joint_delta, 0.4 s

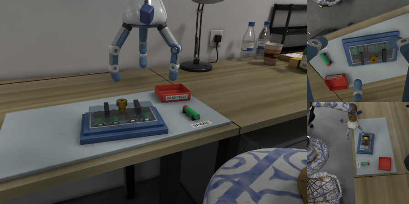R joints -5 13 -2 114 1 53 -23, 454 19 195, 1 0 -100, 91 42 1, 113, tips 0 -64 147, 56 32 147, -56 32 147. Torso joints 520. Base. Camera 92 300 326, 69 -59 -41, -64 -76 1

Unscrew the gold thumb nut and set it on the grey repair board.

R456536448464518503840470t500510500i484491500m516491500 B500500500
